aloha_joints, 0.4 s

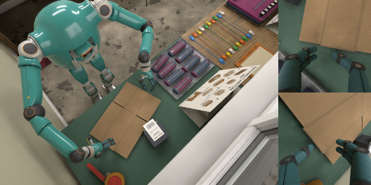R joints 86 54 -67 48 118 -68 -77, 660 -246 40, 11 52 -85, 15 83 53, 60, tips 0 -39 145, 12 38 146, -12 38 146. L joints 47 52 -28 114 47 -76 72, 538 192 27, 45 -23 -86, -85 -41 -34, 40, tips 0 29 145, 12 -28 147, -12 -28 147. Torso joints 420. Base. Camera 864 -148 1096, -30 23 -93, 66 75 -2
[0.828, 0.907, -0.480, 1.984, 0.817, -1.328, 1.255, 0.32, 0.000, 0.029, 0.145, 0.012, -0.028, 0.147, -0.012, -0.028, 0.147, 1.504, 0.938, -1.167, 0.834, 2.057, -1.186, -1.336, 0.47, 0.000, -0.039, 0.145, 0.012, 0.038, 0.146, -0.012, 0.038, 0.146, 0.420, 0.000, 0.000, 0.000]

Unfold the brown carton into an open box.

[0.822, 0.899, -0.486, 1.975, 0.806, -1.317, 1.252, 0.33, 0.000, 0.029, 0.146, 0.012, -0.028, 0.147, -0.012, -0.028, 0.147, 1.497, 0.926, -1.165, 0.821, 2.053, -1.181, -1.343, 0.48, 0.000, -0.039, 0.146, 0.012, 0.038, 0.146, -0.012, 0.038, 0.146, 0.420, 0.000, 0.000, 0.000]
